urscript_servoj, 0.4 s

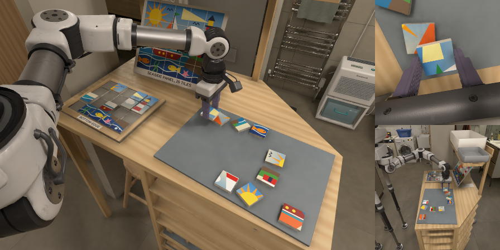R joints -45 97 98 101 84 81 41, 753 -44 56, 0 -1 -100, -100 10 0, 47. Torso joints 629. Base. Camera 222 -266 539, 62 36 -69, 50 -87 -1
servoj([-0.7855, 1.6981, 1.7040, 1.7566, 1.4665, 1.4080, 0.7128])
rq_move(145)
set_torso([0.629])
set_base([0.000, 0.000, 0.0000])

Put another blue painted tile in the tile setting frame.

servoj([-1.0221, 1.7026, 1.7107, 1.7575, 1.4613, 1.4044, 0.9261])
rq_move(156)
